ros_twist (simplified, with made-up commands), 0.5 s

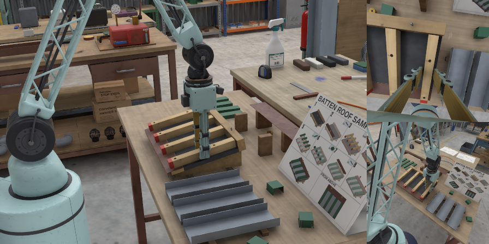R 423 -381 90, 0 0 -100, -72 -69 -1, 40. Base. Camera -902 -1069 816, 80 46 -38, 47 -88 -6

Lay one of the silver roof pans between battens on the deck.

twist: {linear: {x: -0.011, y: -0.022, z: 0.080}, angular: {x: 0.00, y: 0.00, z: 0.00}}
gripper: {position: 0.080}
cmd_vel: {linear: {x: 0.000, y: 0.000}, angular: {z: 0.000}}
